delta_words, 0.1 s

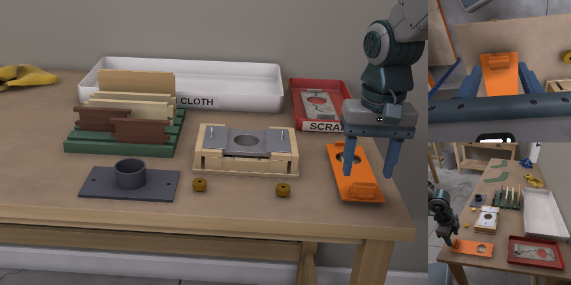R 275 423 709, 0 100 1, -100 0 7, 58. Camera 496, 1 47 88, 100 -2 0

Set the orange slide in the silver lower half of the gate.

R right 1 down 18 near 1 tipaway 0
